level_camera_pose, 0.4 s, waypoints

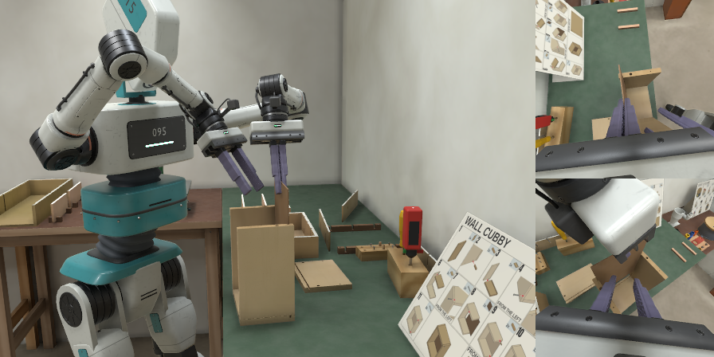R -44 279 1296, 52 77 -37, -57 0 -82, 40. L 27 278 1259, 6 93 -36, -99 0 -16, 2. Base. Camera 577, 0 20 98, 100 2 0
R489570574552577463443500418040 L507569565506593464401500484002 B500500500

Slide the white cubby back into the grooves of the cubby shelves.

R489570574553576463443500418040 L507582565506593463401500484000
